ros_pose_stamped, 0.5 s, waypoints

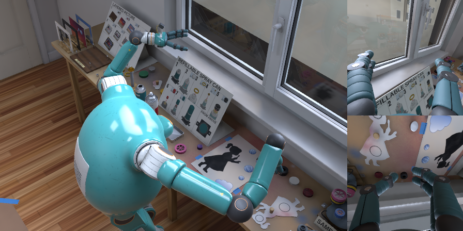R 518 -276 195, 20 23 -95, -40 91 13, 29, tips 0 -24 146, 12 22 147, -12 22 147. L 433 404 444, 91 -41 -7, -41 -91 4, 126, tips 0 75 145, 12 -74 147, -12 -74 147. Base. Camera -293 -1191 1562, 28 68 -68, 92 -39 -1
right_pose: {position: {x: 0.5178, y: -0.2758, z: 0.1946}, orientation: {x: -0.195, y: 0.968, z: 0.094, w: 0.123}}
right_gripper: {position: 0.0289}
right_thumb: {thumb_x: 0.0000, thumb_y: -0.0236, thumb_z: 0.1455}
right_index: {index_x: 0.0115, index_y: 0.0224, index_z: 0.1469}
right_middle: {middle_x: -0.0115, middle_y: 0.0224, middle_z: 0.1465}
left_pose: {position: {x: 0.4330, y: 0.4036, z: 0.4439}, orientation: {x: 0.716, y: -0.142, z: 0.665, w: 0.157}}
left_gripper: {position: 0.1261}
left_thumb: {thumb_x: 0.0000, thumb_y: 0.0752, thumb_z: 0.1454}
left_index: {index_x: 0.0115, index_y: -0.0741, index_z: 0.1465}
left_middle: {middle_x: -0.0115, middle_y: -0.0741, middle_z: 0.1465}
base: {forward: 0.0000, left: 0.0000, turn_left: 0.000}

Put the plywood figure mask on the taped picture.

right_pose: {position: {x: 0.5157, y: -0.2948, z: 0.1432}, orientation: {x: -0.439, y: 0.897, z: -0.020, w: 0.037}}
right_thumb: {thumb_x: 0.0000, thumb_y: -0.0234, thumb_z: 0.1458}
right_index: {index_x: 0.0115, index_y: 0.0225, index_z: 0.1471}
right_middle: {middle_x: -0.0115, middle_y: 0.0232, middle_z: 0.1471}
base: {forward: 0.0000, left: -0.0002, turn_left: 0.000}
